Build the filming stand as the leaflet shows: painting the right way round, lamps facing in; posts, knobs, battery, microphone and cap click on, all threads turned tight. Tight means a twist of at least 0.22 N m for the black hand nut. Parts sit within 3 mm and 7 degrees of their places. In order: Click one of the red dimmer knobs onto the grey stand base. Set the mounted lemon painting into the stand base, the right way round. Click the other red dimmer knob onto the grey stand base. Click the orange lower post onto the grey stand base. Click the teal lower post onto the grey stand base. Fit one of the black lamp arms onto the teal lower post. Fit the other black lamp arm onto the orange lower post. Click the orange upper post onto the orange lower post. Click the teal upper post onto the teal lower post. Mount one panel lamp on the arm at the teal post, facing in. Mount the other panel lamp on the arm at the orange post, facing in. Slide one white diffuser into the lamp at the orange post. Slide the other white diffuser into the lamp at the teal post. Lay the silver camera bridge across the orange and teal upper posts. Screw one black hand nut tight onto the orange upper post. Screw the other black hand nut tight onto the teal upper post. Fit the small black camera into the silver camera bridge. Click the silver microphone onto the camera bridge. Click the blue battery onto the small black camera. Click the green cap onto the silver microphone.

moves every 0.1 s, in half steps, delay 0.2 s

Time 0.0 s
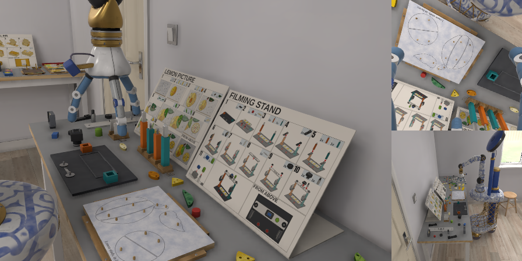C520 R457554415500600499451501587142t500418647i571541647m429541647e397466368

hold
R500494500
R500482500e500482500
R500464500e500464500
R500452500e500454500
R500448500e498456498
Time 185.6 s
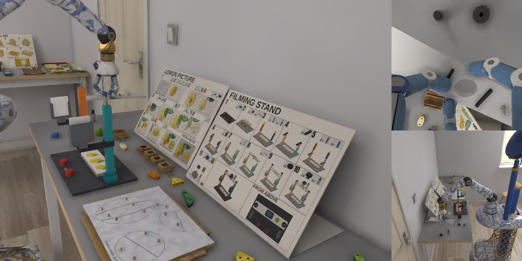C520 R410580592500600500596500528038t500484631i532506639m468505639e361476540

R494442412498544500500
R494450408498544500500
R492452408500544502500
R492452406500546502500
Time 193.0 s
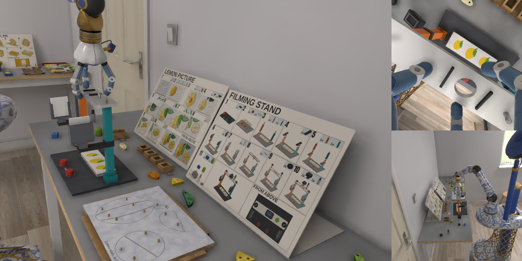C520 R423556492488598515555519419072t500456646i538522646m462522647e359464501

R498454500
R500456502
R500472502
R500490500
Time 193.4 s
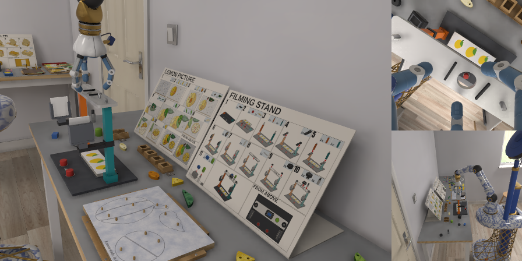C520 R423549492489598515555519419072t500456646i538522646m462522647e356462501

hold
hold
Rt500500501
Rt500495502i505502501m495503501
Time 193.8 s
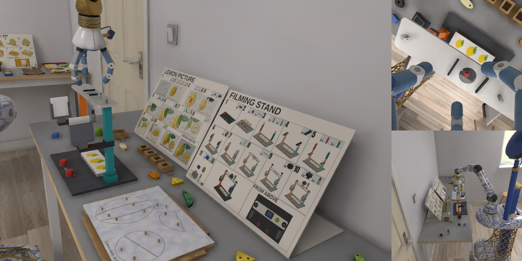C520 R423547492488598515555519419072t500456646i538522646m462522647e356462501

Rt500486503i515509503m484509503
Rt500469502i526515502m474514502
Rt500470500i527516499m472516499
Rt500480498i519511497m481511497
Rt500488497
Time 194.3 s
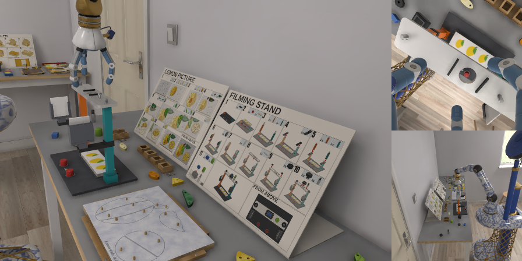C520 R423547492488598515555519419115t500434650i557533650m443533650e356462501

hold
hold
R486502518500498500500t500506500i498499500m502499500
R468506538498496498500t500514500i493496500m507496500
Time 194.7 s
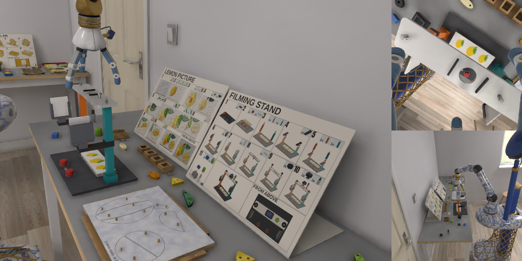C520 R423547492488598515555519419142t500417647i570541647m430541647e356462501

R447510564496494496500i490494500m510494500
R431512582496494496500t500510499i490494499m509495499
R422516595496492496500t500506499i491495499m508495499
R422520599496488496500t500505500i490494500m509495500
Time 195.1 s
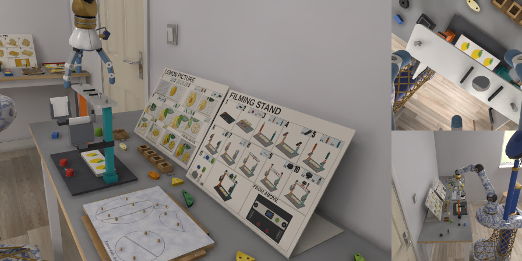C520 R415548502490599513558517421126t500430647i562536647m438536647e346456506

R428528600496482496500t500505500i489494500m510494500
R434538600496476496500t500505500i489494500m510494500
R442558597498468496500t500507500i489494500m510494500
R449574590497462494500t500508500i489494500m510494500
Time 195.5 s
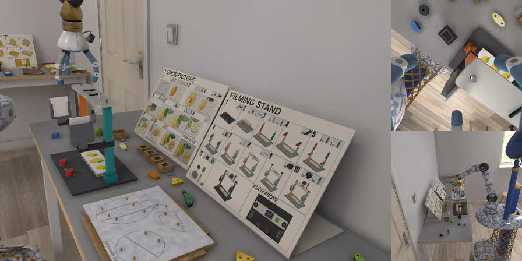C520 R399554522492599508567511427104t500437647i550529647m449530647e334452510

R459588581497456494500t500508500i489494500m510494500
R462598575499450492500t500508500i490494500m510494500
R465602568499450492500t500509500i490494500m511494500e552526539
R467602566499450494500t500509500i496497500m510494500
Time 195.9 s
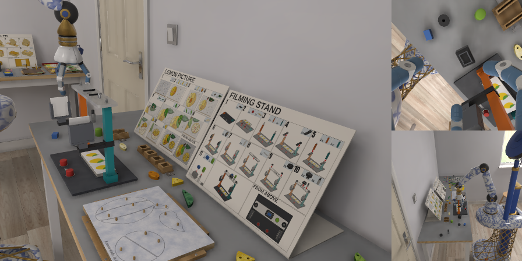C520 R389571540495600503586506449080t500446647i538522646m460523647e338454517

R471600564499450494500t500512500i496497500m505498500
R474596557497452494500t500512500i497498500m504498500
R480578540500466496500t500512500
R490554521500480496500t500506499i490495498m511494497
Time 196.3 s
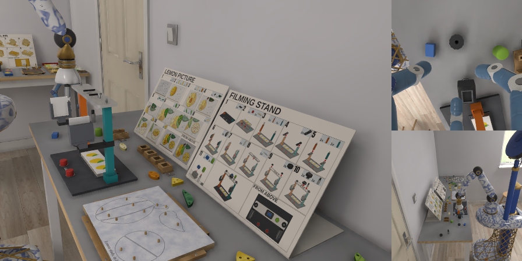C520 R382592554498600501599502484059t500458647i531518647m470518647e350463529

R497528506t500501500i499500500m501499500
Rt500504499i496498499m504497499
Rt500501500i503502501m496502501
hold
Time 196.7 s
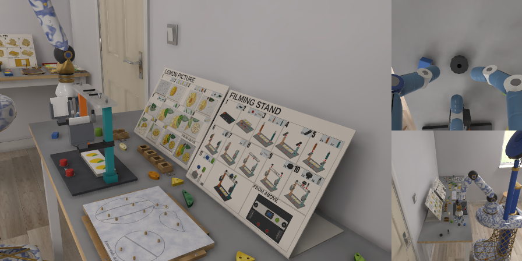C520 R380602559500600500600500497045t500466646i525515646m475514646e354467535

hold
hold
R502524502i501500500
R503550506
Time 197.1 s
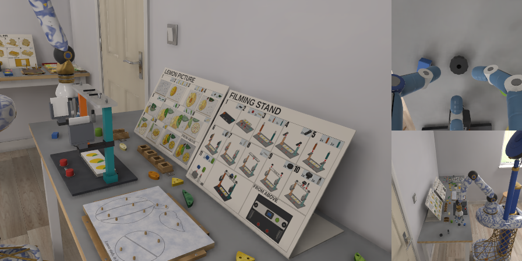C520 R380602558500600500600500497048t500467646i527516647m472516646e354467534

R503560506
R500554504
R500532500
R500512500
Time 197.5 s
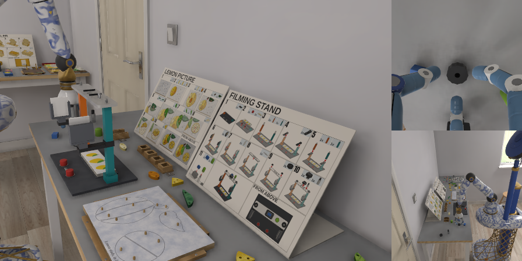C520 R380612559500600500600500496049t500467646i528516647m472516646e360475540

hold
hold
Rt500502500i498499500m502499500
Rt500507500i493496500m507496500
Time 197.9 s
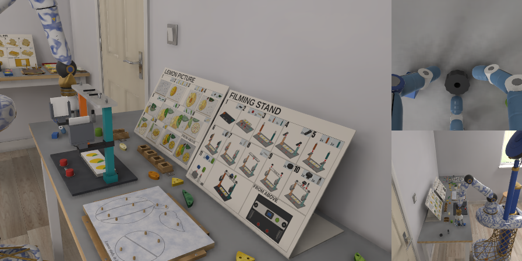C520 R380615560500600500600500496049t500467646i528516647m472516646e361476541

Rt500511500i490494500m510495500
Rt500503501i499499500m501499500
Rt500503499i494497498m506497498
Rt500507497i490494495m510494495
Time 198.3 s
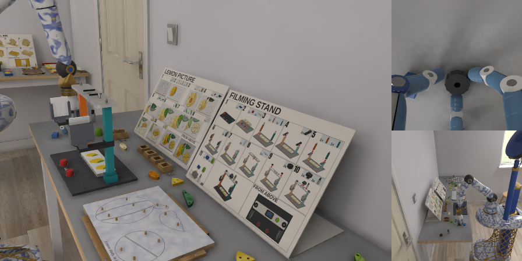C520 R380615560500600500600500496033t500476646i521512647m479512647e360476541

R502496500t500512496i484491494m515491494
R503476494
R506450485500502500500i487493495
R513422472500504502500
